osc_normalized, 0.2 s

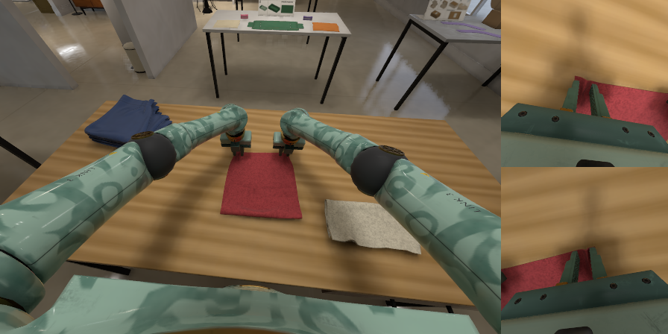R 633 -92 856, 24 1 -97, 2 -100 0, 21. L 619 99 856, 17 0 -99, 2 -100 1, 21. Base. Camera 121 6 1421, 60 5 -80, 8 -100 0

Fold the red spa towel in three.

[-0.005, 0.013, 0.006, 0.000, 0.000, 0.000, 0.71, 0.003, -0.007, -0.005, 0.000, 0.000, 0.000, 0.72, 0.000, 0.000, 0.000]
